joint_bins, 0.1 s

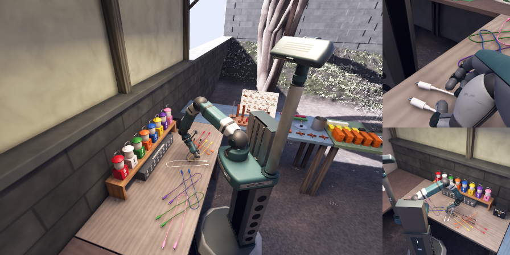R joints 61 65 89 75 -128, 195 -319 820, -58 8 -81, 17 98 -3, 11, tips 17 28 107, 18 65 108, 6 44 74. Torso joints 688. Base. Camera 493 787 1752, -17 -85 -51, -98 19 2

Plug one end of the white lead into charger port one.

128 132 126 127 128 29 128 128 128 128 128 128 128 128 128 128 128 128 128
